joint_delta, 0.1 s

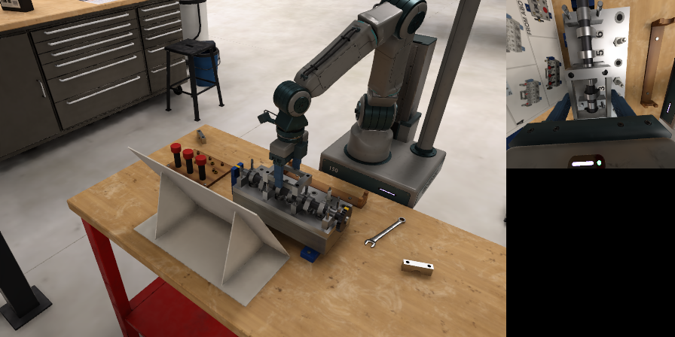R joints -32 21 -46 108 17 59 -113, 509 -40 185, -1 0 -100, -100 -3 1, 71. Torso joints 502. Base. Camera 1190 402 783, -63 -52 -58, -64 77 0

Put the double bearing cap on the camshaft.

R505507506507506487495490 B500500500
